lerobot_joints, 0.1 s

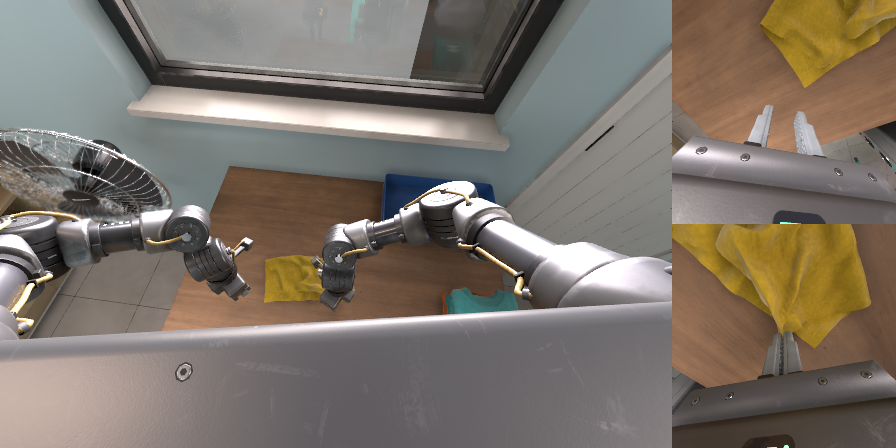R joints 52 0 -113 82 -61 -34 117, 312 -20 38, -1 0 -100, 81 -59 -1, 2. L joints 50 40 -94 111 -71 -38 106, 335 249 116, 0 0 -100, -76 -65 0, 31. Torso joints 938. Base. Camera 115 -3 855, 48 -3 -88, -6 -100 0
{"right_j1.pos": 51.9, "right_j2.pos": 0.4, "right_j3.pos": -113.3, "right_j4.pos": 82.0, "right_j5.pos": -61.0, "right_j6.pos": -34.1, "right_j7.pos": 116.7, "right_grip.pos": 2, "left_j1.pos": 50.2, "left_j2.pos": 39.8, "left_j3.pos": -93.7, "left_j4.pos": 110.8, "left_j5.pos": -71.1, "left_j6.pos": -38.4, "left_j7.pos": 106.0, "left_grip.pos": 28, "t1.pos": 938.1, "forward.pos": 0.0, "left.pos": 0.0, "turn_left.pos": 0.0}

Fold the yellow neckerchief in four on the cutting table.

{"right_j1.pos": 53.6, "right_j2.pos": 1.6, "right_j3.pos": -114.4, "right_j4.pos": 83.3, "right_j5.pos": -60.2, "right_j6.pos": -32.8, "right_j7.pos": 111.3, "right_grip.pos": 4, "left_j1.pos": 49.6, "left_j2.pos": 36.6, "left_j3.pos": -94.6, "left_j4.pos": 108.1, "left_j5.pos": -70.0, "left_j6.pos": -39.4, "left_j7.pos": 99.8, "left_grip.pos": 28, "t1.pos": 938.1, "forward.pos": 0.0, "left.pos": 0.0, "turn_left.pos": 0.0}
